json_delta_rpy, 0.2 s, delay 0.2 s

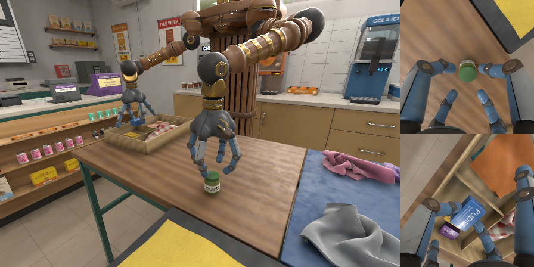R 609 -261 102, -2 0 -100, 1 100 0, 40, tips 0 -30 178, 128 0 172, 0 30 179, -121 0 176. L 804 363 98, 0 0 -100, 100 6 0, 73, tips 0 46 179, 46 0 179, 0 -46 179, -46 0 179. Base. Camera 1230 616 391, -77 -53 -36, -57 82 -2

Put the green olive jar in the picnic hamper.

{"right": {"grip": 0.13}, "left": {"position": {"x": -0.1, "y": 0.3, "z": -0.4}}}
